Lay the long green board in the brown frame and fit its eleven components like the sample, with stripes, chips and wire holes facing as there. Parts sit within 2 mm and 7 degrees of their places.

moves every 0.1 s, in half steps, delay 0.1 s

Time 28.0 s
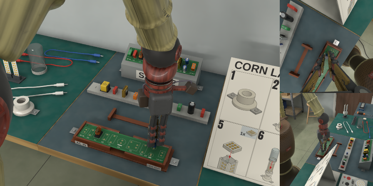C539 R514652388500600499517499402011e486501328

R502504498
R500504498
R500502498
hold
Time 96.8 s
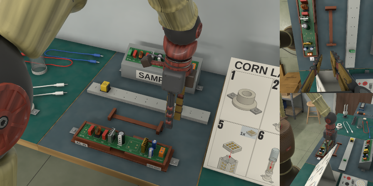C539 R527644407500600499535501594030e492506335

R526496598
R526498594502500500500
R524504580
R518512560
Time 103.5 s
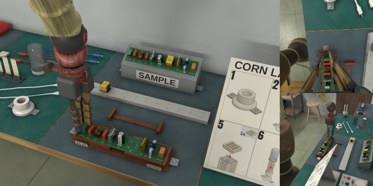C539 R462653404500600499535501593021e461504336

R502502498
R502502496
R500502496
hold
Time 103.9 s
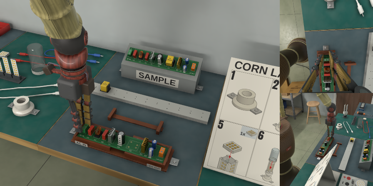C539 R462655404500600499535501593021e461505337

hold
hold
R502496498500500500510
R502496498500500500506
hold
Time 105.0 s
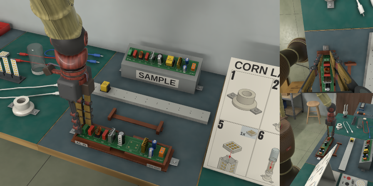C539 R462655404500600499535501594027e461505337

R500468496
R500456500
R502454510
R510464538
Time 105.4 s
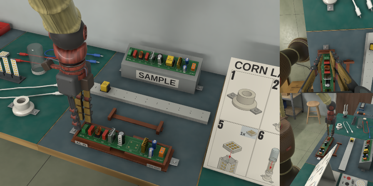C539 R462648404500600499535501594027e461501333

R518476570500500500511
R522490590
R524494600
R526496600
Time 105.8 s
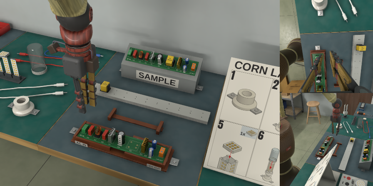C539 R465644421500600499535501594027e463508344

R526496598502498500500
R524496598
R522498594
R520504580
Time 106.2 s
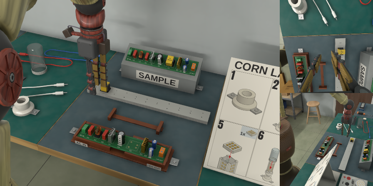C539 R471644443500600498535502594038e465520357

R516510562
R510514532504500500500
R502514508
R500506496
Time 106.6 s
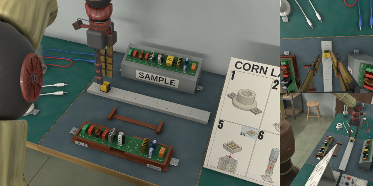C539 R473648455500600499535501594038e467527363

Re502510516
hold
R500500498
R500498498
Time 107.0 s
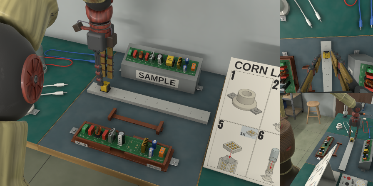C539 R473649454500600499535501594038e467527363

hold
hold
hold
hold
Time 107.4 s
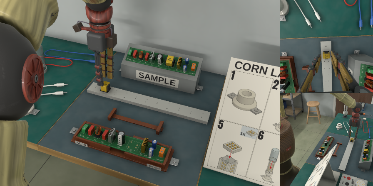C539 R473649455500600500535500594038e467527363

R500508496
R500518496
R500522496
R500516498
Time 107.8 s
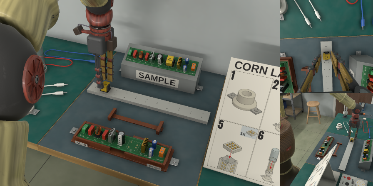C539 R473652454500600499535501594038e467529364

hold
hold
R502496496500500500487
hold
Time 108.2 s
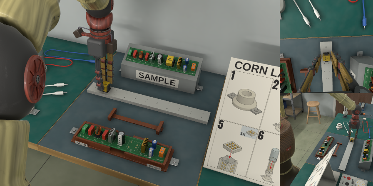C539 R473654454500600499535501594038e467529364

hold
hold
hold
hold
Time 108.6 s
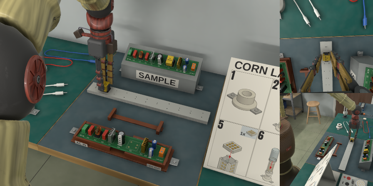C539 R473654454500600499535501594030e467530364

hold
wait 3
R500486498
R500472496
R502450492
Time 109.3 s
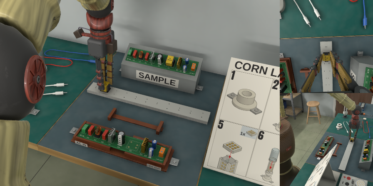C539 R473653454500600499535501594029e467528364

R506438482
R518442454
R530460424
R536478406
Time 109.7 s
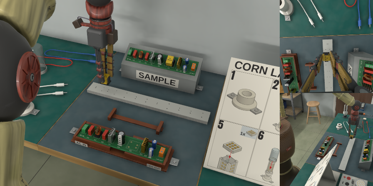C539 R476642448500600500535500594029e468517355

R540490400
R540496398
R540498400
R538496400
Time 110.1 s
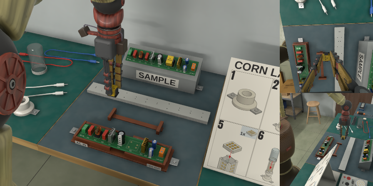C539 R484641427500600500535500594029e472506342

R540496398
R540496398
R540500400
R538508404
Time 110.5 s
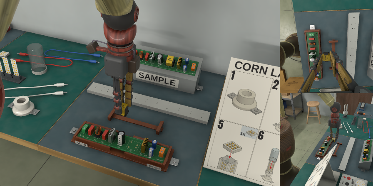C539 R493641405499600500535500594029e475498329

R532518416
R522530444
R510534472
R504530490
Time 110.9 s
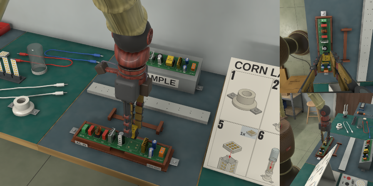C539 R499646390499600500535501594029e478498326

R502520498
R500508496
R500500496
hold
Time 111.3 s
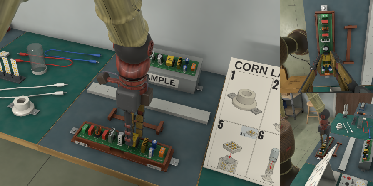C539 R499650390500600499535501594029e478499327

hold
hold
hold
hold
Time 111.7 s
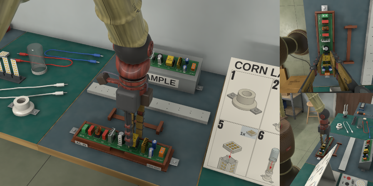C539 R499650390500600499535501594029e479499328

hold
R500498496
R502500498
R502502498
R500502498
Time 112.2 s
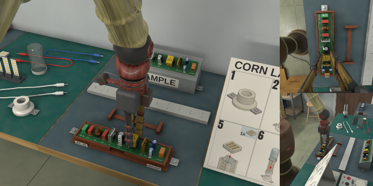C539 R499651390500600499535501594029e479500328

R500502496
R500502496
R500504496
R500504498
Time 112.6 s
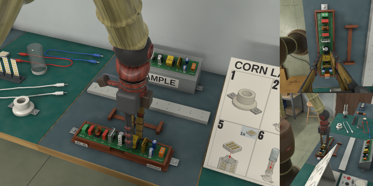C539 R499653390500600499535501594029e479501329

hold
hold
R500496498
hold
hold
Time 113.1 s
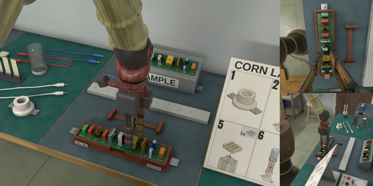C539 R499653390500600499535501594029e479501329

hold
R500498496500500500510
R502498496500500500506
hold
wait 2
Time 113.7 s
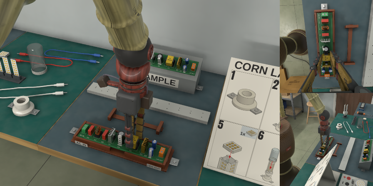C539 R499653390500600499535501594032e479501329

R500496498
hold
hold
hold
R500484498
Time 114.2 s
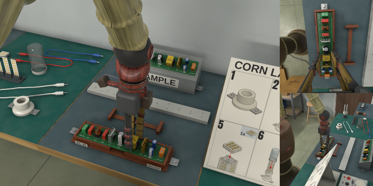C539 R499653390500600499535501594035e479501329

R500466496500500500540
R500440498502500500540
R500422500502500500540
R500414512500500500540
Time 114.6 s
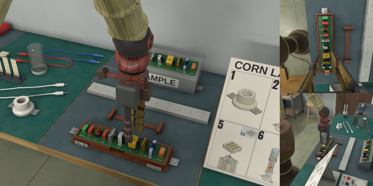C539 R499642390500600500535500594038e477495322

R500420526498500500540
R498436544498500500535
R498452550
R498468540
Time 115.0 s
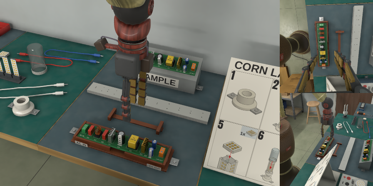C539 R498628399500600499535501594071e475492321

R498478524
R500488508
hold
hold
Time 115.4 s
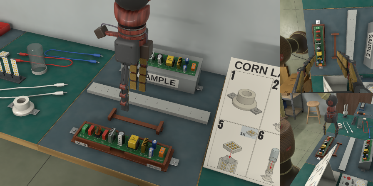C539 R498625403500600499535501594080e475493322

hold
hold
hold
hold
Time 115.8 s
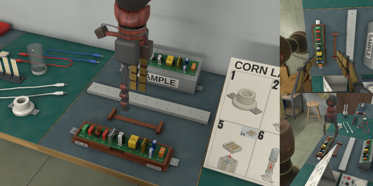C539 R498625403500600499535501594080e475493322

hold
hold
hold
hold
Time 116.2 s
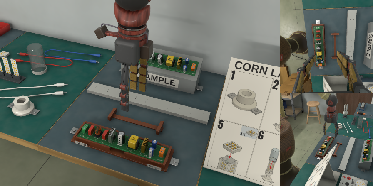C539 R498625403500600499535501594080e475493322

done
